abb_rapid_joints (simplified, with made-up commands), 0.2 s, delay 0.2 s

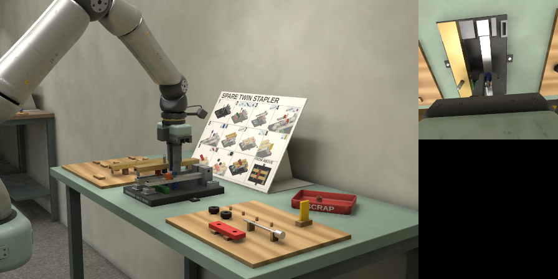R joints 12 36 28 99 -21 51 26, 565 83 84, 0 0 -100, 0 -100 0, 15. Torso joints 487. Base. Camera -118 -1070 373, 56 81 -16, 82 -57 0
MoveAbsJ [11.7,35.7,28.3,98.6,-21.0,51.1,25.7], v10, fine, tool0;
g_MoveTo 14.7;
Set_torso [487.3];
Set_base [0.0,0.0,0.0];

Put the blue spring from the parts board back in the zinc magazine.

MoveAbsJ [11.5,36.2,27.9,98.9,-21.3,50.3,26.0], v20, fine, tool0;
g_MoveTo 0.5;
